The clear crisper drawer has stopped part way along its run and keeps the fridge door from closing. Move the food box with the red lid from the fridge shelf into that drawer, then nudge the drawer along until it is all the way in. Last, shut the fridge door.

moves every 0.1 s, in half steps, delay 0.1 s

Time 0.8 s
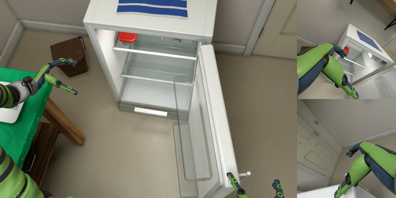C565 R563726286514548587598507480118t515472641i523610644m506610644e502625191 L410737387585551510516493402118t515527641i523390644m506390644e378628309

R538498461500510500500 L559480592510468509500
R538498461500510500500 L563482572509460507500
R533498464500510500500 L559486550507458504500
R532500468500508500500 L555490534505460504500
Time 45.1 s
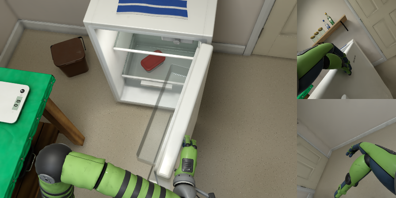C565 R581791268529547584593507464118t515472641i523610644m506610644e506690185 L513742318500580559488559420000t515466646i523455644m506456643e423686292

L374500549510484486500
L376500556509482484500
L380500564509478482500
L384500571507476481500
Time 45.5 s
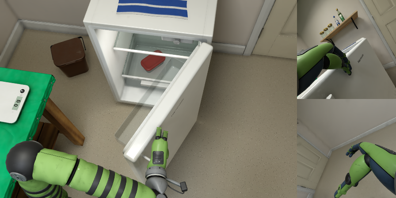C565 R581791268529547584593507464118t515472641i523610644m506610644e506690185 L492742327502577564500564423000t515466646i523455644m506456643e405684294

L390502579508474479500
L397500585506472479500
L401500590506470479500
L409500595507470477500
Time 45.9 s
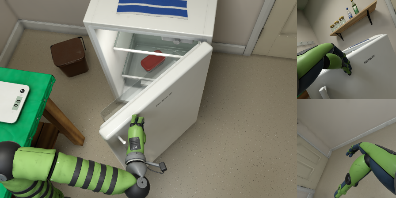C565 R581791268529547584593507464118t515472641i523610644m506610644e506690185 L473742341501574568519566428000t515466646i523455644m506456643e389685294

L413500600507470477500
L418500606507470477500
L423500611507472477500
L430500613507472477500
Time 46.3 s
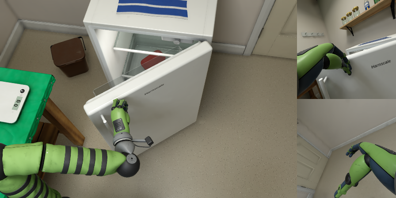C565 R581791268529547584593507464118t515472641i523610644m506610644e506690186 L458743359499571570541564435000t515466646i523455644m506457643e381686293

L437500617509474476500
L443500621509474476500
L450500623507474475500
L458498625507474477500
